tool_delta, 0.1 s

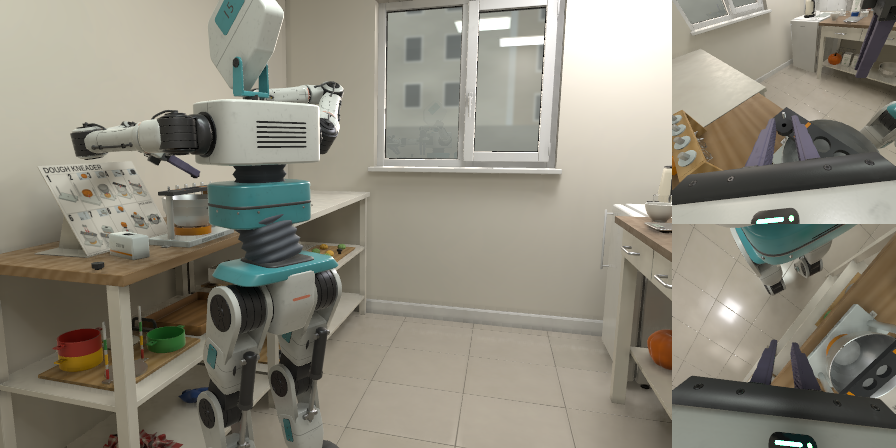R -268 111 1734, 1 100 1, -98 1 -17, 26. L -510 103 1836, 71 53 46, 54 0 -84, 29. Base. Camera 1189, 0 16 99, 100 0 0

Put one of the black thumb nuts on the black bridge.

R500500500 L505500510500500500471 B500500500
